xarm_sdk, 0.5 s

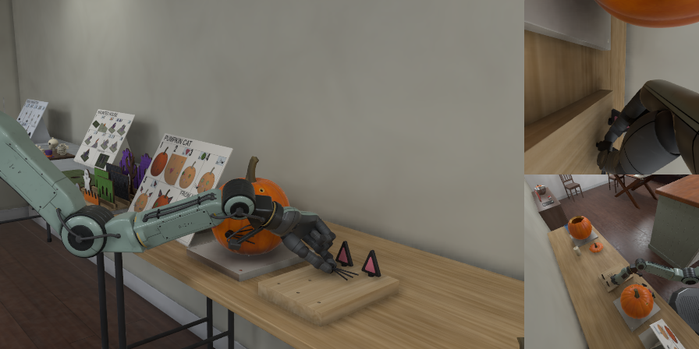R 882 -49 803, 67 -36 -65, 50 87 3, 3, tips 20 40 148, 21 72 150, 9 52 83, -13 49 74. Base. Camera 661 -1173 1244, 6 98 -20, 100 -6 1
arm.set_servo_cartesian([882.3, -49.2, 803.1, 177.7, 49.2, 148.5])
arm.set_gripper_position(24)
arm.move_thumb(19.7, 39.8, 148.3)
arm.move_index(21.1, 71.9, 150.4)
arm.move_middle(8.5, 52.1, 82.8)
arm.move_ring(-13.3, 48.7, 73.6)
base.move(0.0, 0.0, 0.0)

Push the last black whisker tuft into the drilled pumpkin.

arm.set_servo_cartesian([869.4, -54.6, 852.3, 173.6, 44.9, 142.4])
arm.set_gripper_position(0)
arm.move_thumb(20.7, 51.0, 144.9)
arm.move_index(23.2, 58.9, 145.8)
arm.move_middle(8.2, 52.3, 76.8)
arm.move_ring(-13.4, 50.0, 69.2)
base.move(-0.2, 0.0, 0.0)
